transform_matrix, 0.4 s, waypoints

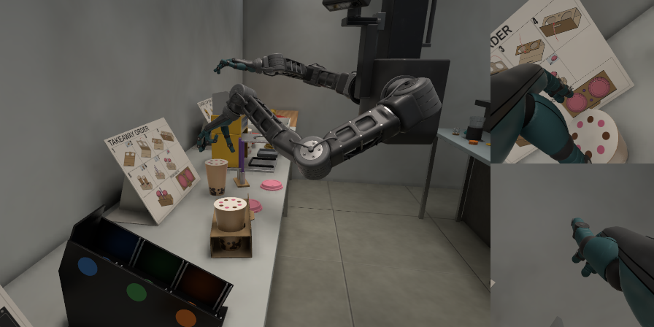R 600 -272 1174, 71 -3 -71, 70 -3 71, 0, tips 54 105 72, 21 103 125, 0 88 123, -14 103 122. L 620 -3 937, -1 0 -100, -98 21 1, 96, tips 15 12 123, 23 -104 125, 6 -106 125, -10 -40 66. Camera 515 1173 1246, 0 -96 -30, -100 0 0
right matrix: 0.037 0.705 0.709 0.600 0.999 -0.027 -0.026 -0.272 0.001 0.709 -0.705 1.174; gripper: 0.000; thumb: 0.054 0.105 0.072; index: 0.021 0.103 0.125; middle: 0.000 0.088 0.123; ring: -0.014 0.103 0.122
left matrix: -0.208 -0.978 -0.011 0.620 -0.978 0.208 -0.001 -0.003 0.003 0.010 -1.000 0.937; gripper: 0.096; thumb: 0.015 0.012 0.123; index: 0.023 -0.104 0.125; middle: 0.006 -0.106 0.125; ring: -0.010 -0.040 0.066

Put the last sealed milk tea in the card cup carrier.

right matrix: 0.037 0.705 0.709 0.600 0.999 -0.027 -0.026 -0.272 0.001 0.709 -0.705 1.175; thumb: 0.055 0.105 0.073; middle: 0.000 0.089 0.122; ring: -0.013 0.103 0.122
left matrix: -0.208 -0.978 -0.010 0.624 -0.978 0.208 -0.002 -0.006 0.004 0.010 -1.000 0.875; thumb: 0.015 0.013 0.123; index: 0.023 -0.106 0.125
